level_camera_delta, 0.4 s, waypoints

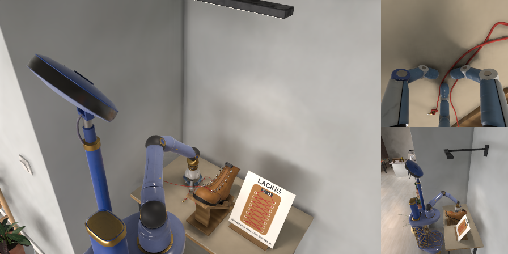R 41 1372 1334, 1 100 -1, 80 -1 -60, 27, tips 0 -21 133, 19 11 133, -18 11 133. Base. Camera 2174, 1 57 82, 100 -2 0

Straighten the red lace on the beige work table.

R500503500500500500501t500500500i501500500m499499500 B500500500
